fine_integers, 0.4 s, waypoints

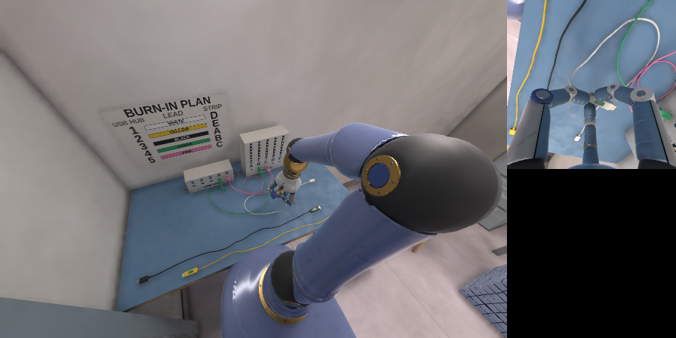R 327 -128 849, 6 5 -100, 100 -2 6, 11, tips 0 -11 131, 14 5 133, -14 5 133. Base. Camera 14 122 1418, 64 -25 -73, -37 -93 0
32724,-12793,84905,22319,21948,1186,1147,0,-1141,13089,1394,514,13299,-1405,511,13332,0,0,0

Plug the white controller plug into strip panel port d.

38115,-17802,85296,22179,21896,1053,0,0,-960,12976,502,299,12794,-490,305,12812,2,2,0
